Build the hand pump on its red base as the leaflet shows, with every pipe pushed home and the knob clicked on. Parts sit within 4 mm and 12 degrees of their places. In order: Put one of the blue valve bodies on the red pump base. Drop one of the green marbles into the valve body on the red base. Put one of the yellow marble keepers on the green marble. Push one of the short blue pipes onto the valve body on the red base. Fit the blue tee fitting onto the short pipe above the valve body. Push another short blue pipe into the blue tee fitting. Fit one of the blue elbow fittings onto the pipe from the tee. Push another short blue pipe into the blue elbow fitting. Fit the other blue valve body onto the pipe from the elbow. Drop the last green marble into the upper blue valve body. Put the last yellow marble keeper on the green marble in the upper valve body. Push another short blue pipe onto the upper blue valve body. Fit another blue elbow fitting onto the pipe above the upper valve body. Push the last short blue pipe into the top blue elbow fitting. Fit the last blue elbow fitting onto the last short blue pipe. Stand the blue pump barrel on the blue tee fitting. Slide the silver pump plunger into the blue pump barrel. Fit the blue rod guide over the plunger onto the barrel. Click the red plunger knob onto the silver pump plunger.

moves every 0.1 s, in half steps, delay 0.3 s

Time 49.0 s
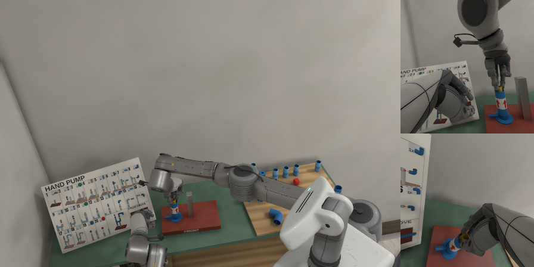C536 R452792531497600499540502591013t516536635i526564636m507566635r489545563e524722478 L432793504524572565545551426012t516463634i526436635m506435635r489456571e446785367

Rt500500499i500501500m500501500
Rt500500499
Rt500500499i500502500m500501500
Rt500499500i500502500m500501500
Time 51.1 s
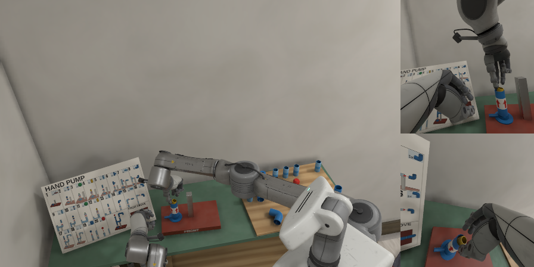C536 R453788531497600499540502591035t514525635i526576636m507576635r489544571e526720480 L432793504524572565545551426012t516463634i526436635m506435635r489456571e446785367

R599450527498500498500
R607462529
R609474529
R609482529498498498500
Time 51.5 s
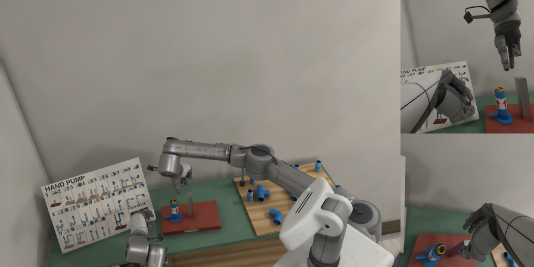C536 R468773535497600500540501592038t514524635i526578636m507578635r489544571e546713499 L432793504524572565545551426012t516463634i526436635m506435635r489456571e446786367

R611488529
R611496529
R611504531498500498500e599506527
R609510531
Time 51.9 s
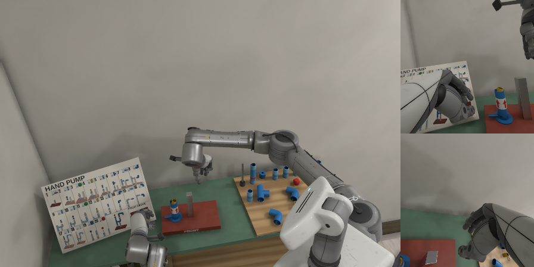C536 R490769542498600500539501592038t514524635i526578636m507578635r489544571e569710511 L432793504524572565545551426012t516463634i526436635m506435635r489456571e445786367

R607518529500500498500
R605526527
R599540525500498498500
R593552525
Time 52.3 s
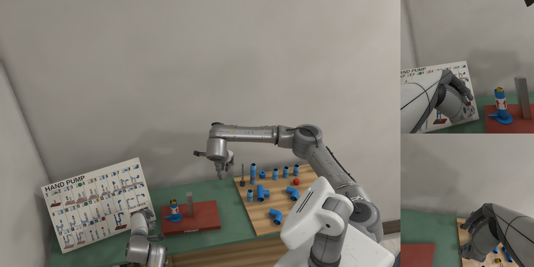C536 R510771548498600500539501592038t514524635i526578636m507578635r489544571e585710515 L432793504524572565545551426012t516463634i526436635m506435635r489456571e445786367

R579570522498500498500
R566582516
R546590509500500498500
R528586505
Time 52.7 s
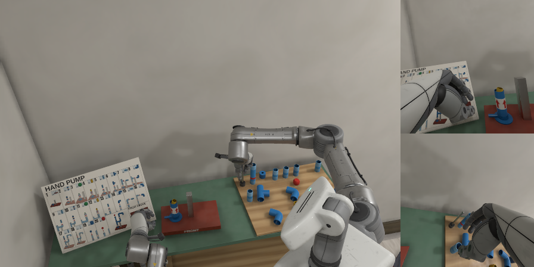C536 R532783554499600500538500592038t514524635i526578636m507578635r489544571e608713516 L432793504524572565545551426012t516463634i526436635m506435635r489456571e445786367

R512568500
R504546498
R502524498
R502510498
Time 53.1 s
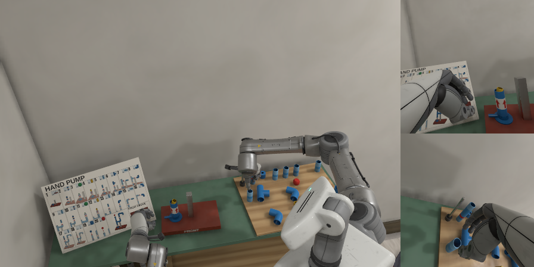C536 R539801556500600499538500592038t514524635i526578636m507578635r489544571e611721515 L432793504524573565545551426012t516463634i526436635m506435635r489456571e446786368

hold
hold
hold
R498506498502498500500
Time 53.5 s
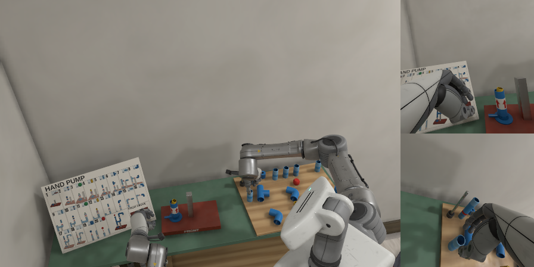C536 R540804556500600500538500592038t514524635i526578636m507578635r489544571e611723515 L432793504524573565545551426012t516463634i526436635m506435635r489456571e446786367

R496516498
R498524498
R500526498500500502500
R500526498
R502520498
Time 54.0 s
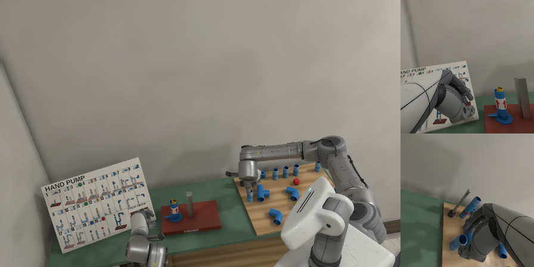C536 R539808556500600500537500593038t514524635i526578636m507578635r489544571e609725515 L432793504524573565545551426012t516463634i526436635m506435635r489456571e446786367

R500512498
hold
hold
hold
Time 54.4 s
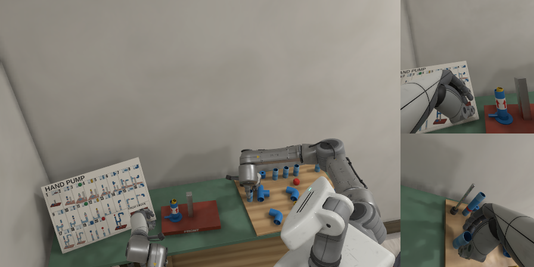C536 R539812556499600500537500593038t514524635i526578636m507578635r489544571e609728515 L432793504524573565545551426012t516463634i526436635m506435635r489456571e446786367

Rt501506500i500495500m500497500
Rt501507500i500494500m500495500
Rt501507500i500494500
Rt501506500i500494500m500495500
Rt501505500i500494500m500495500
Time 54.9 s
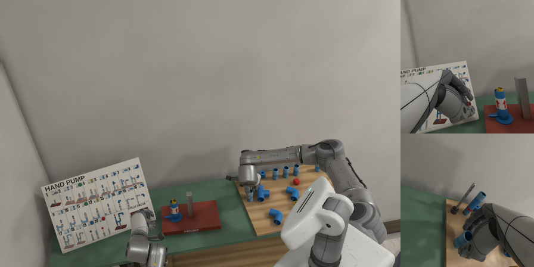C536 R539812556499600500537500593031t515528635i526574636m507576635r489544571e609728515 L432793504524573565545551426012t516463634i526436635m506435635r489456571e446786367

Rt501505500i500494500m500495500
Rt500500499i500498499m500495500
Rt501507498i499496499m500498499
Rt502517495i499493498m500495498r500500498
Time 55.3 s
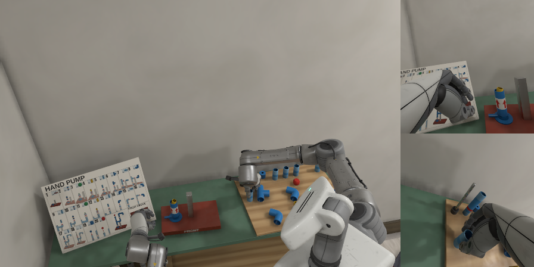C536 R539812556499600500537500593021t515532635i526569636m507570636r489544571e609728515 L432793504524573565545551426012t516463634i526436635m506435635r489456571e446786367

Rt503524493i498490497m500493497r500500497
R500492498t502518495i499491497m500494497r500500497
R502480498t501517495i498490497m500493497r500500497
R502470498t501517495i498489497r500500497
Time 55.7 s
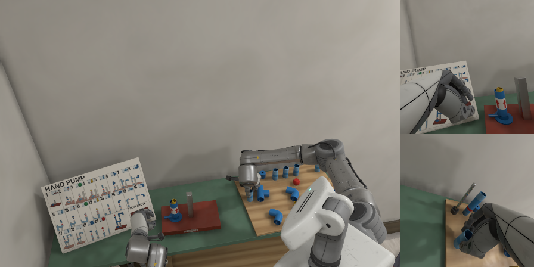C536 R539812556499600500537500593019t516533634i526568636m507570635r489544570e609728515 L432793504524573565545551426012t516463634i526436635m506435635r489456571e446786367

R500464498t502518494m500492497r500500497
R496458496t502518494r500500497
R490446494500498500500t502519494r500501497
R474432491t502519494i498489496r500501497
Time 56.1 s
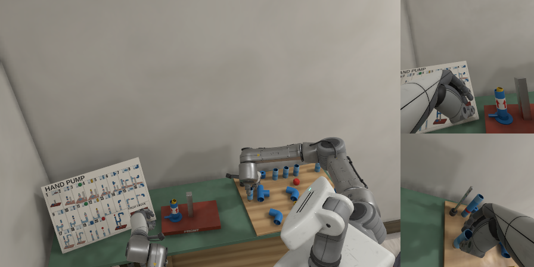C536 R539808556499600500537500593019t516534634i526568636m507570635r490544566e610726515 L432793504524572565545551426012t516463634i526436635m506435635r489456571e446786367

R456422487500496498500t502519494m499491497r500501497
R437418480500494498500t502521493i498488496m499491496
R427420476500494500500t502521493r499501498
R421424476500494500500t502521493i498488496m500491496r499502499e438480502
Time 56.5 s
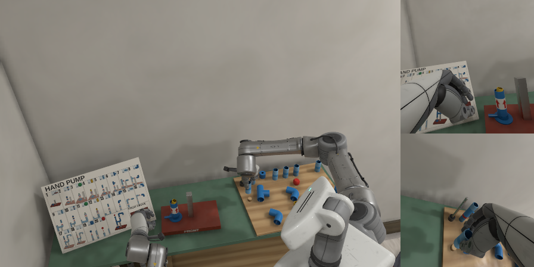C536 R534794555499600501536500593018t516534634i526568636m507570635r489545562e608719516 L432793504524573565545551426012t516463634i526436635m506435635r489456571e446786367

R417430474500494500500t502522492e426482498
R415436474500494500500t502522492i498487496e422482498
R413438474500494500500t502523492m500490496e416482494
R411444472500494500500t502523492i497487496
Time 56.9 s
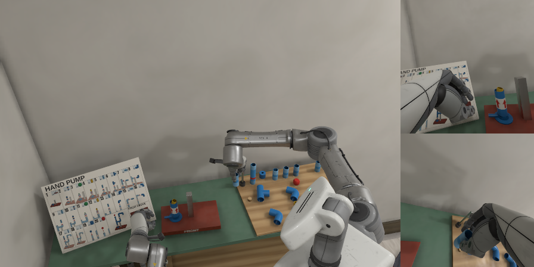C536 R517779550499600500531500595018t516534634i526568636m507569635r489547560e596713516 L432793504524573565545551426012t516463634i526436635m506435635r489456571e446786368

R409446471500492500500t502523492
R407450471500492500500t502523492
R405454471500492500500t502523492
R403462469500492502500t502523492
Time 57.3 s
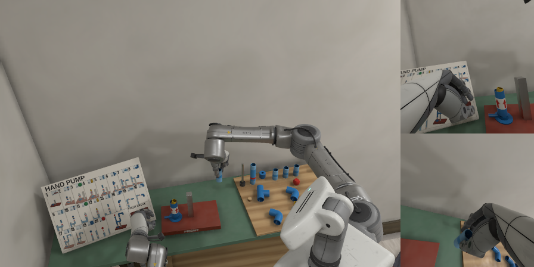C536 R498767544500600500527500596018t516534634i526568636m507569635r489547560e579708514 L432793504524573565545551426012t516463634i526436635m506435635r489456571e446786367

R401468469502494502500t502523492
R399480469502494502500t502523492
R399496469502494502500t502523492
R407524471502494502500t502523492
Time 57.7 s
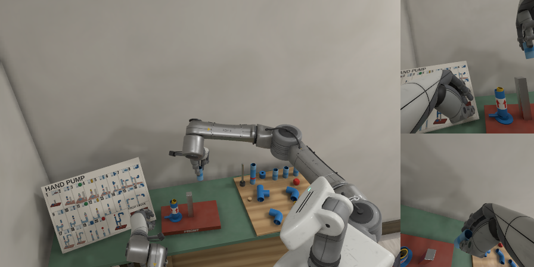C536 R477759538500600499522501598018t516534634i526568636m507569635r489547560e559704507 L432793504524573565545551426012t516463634i526436635m506435635r489456571e446786367

R423554476502494502500t502523492
R446572483t502523492
R472576491502496502500t502523492
R492566496t502523492
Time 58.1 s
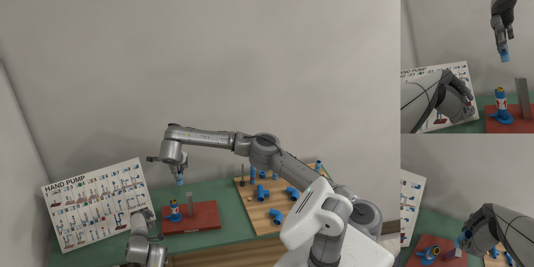C536 R457763532500600499518501598018t516534634i526568636m507569635r489547560e540707495 L432793504524572565545551426012t516463634i526436635m506435635r489456571e446786367

R502548500t502523492
R504526500t502523492
R504510498t502523492
R504504498t502523492
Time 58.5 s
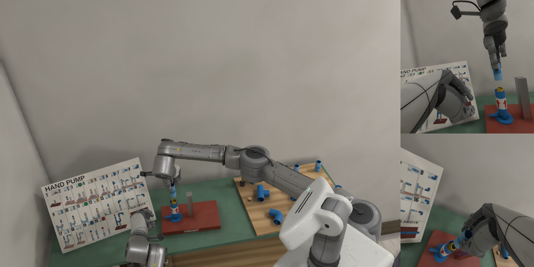C536 R453776531500600499516501599018t516534634i526568636m507569635r489547560e535713491 L432793504524572565545551426012t516463634i526436635m506435635r489456571e446786367

Rt502523492
Rt502523492
Rt502523492
Rt502523492
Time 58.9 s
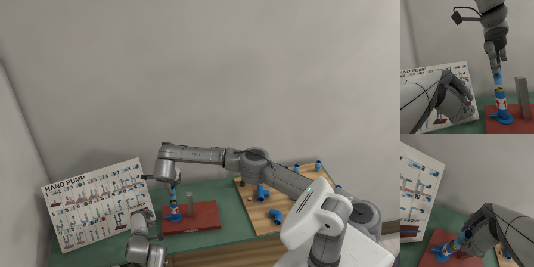C536 R453779531500600500516500599018t516534634i526568636m507569635r489547560e535715491 L432793504524572565545551426012t516463634i526436635m506435635r489456571e446786367

Rt502523492
Rt502523492
Rt502523492
Rt501523492
R508498500t501523492
Rt501523492
Rt501523492
Rt501523492
Rt501523492
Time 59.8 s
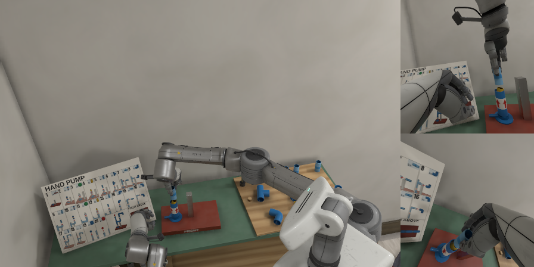C536 R453779531500600500516500599018t516534634i526568636m507569635r489547560e536715491 L432793504524572565545551426012t516463634i526436635m506435635r489456571e446786367

Rt501523492
R504500496t501523492
R506502494502500502500t501523492
R506504494504500504500t501523492
R506504496504500504500t501523492
R506504496504500504500t501523492
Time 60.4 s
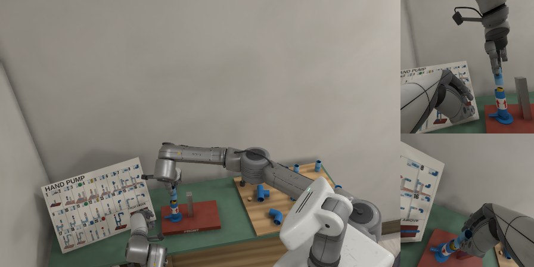C536 R453779531499600500516500599018t516534634i526568636m507569635r489547560e536715492 L432793504524572565545551426012t516463634i526436635m506435635r489456571e446786367

R506504496t501523492e506516502
R506506496502500502500t501523492e502516500
R504510498t501523492
R502508500t501523492
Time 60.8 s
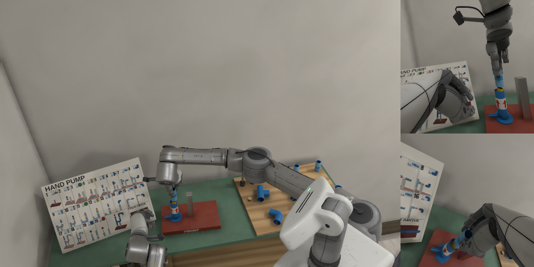C536 R454781530497600503516497599018t516534634i526568636m507569635r489547560e538717493 L432793504524572565545551426012t516463634i526436635m506435635r489456571e446786367

R502508498t501522492
R504504498t501522492
Rt501523492
Rt501523492
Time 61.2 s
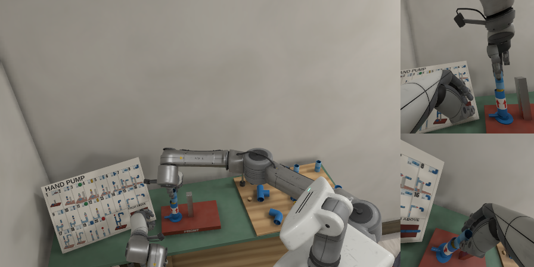C536 R454783530496600503516497599018t516534634i526568636m507569635r489547560e538718493 L432793504524572565545551426012t516463634i526436635m506435635r489456571e446786367

Rt501523492
Rt501523492
Rt501523492
Rt501523492
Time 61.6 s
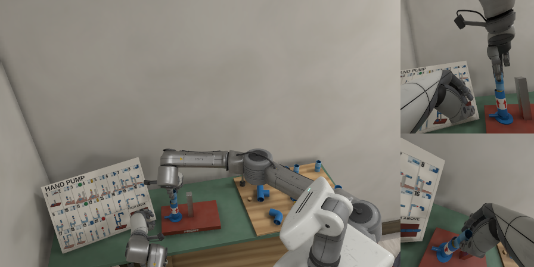C536 R454783530496600504516497599018t516534634i526568636m507569635r489547560e538718493 L432793504524572565545551426012t516463634i526436635m506435635r489456571e446786367

R502498500t501523492
R498498500t501523492
R496498500498500498500t501523492
R498498498t501523492
R500504498t501523492
R502508498t501522492
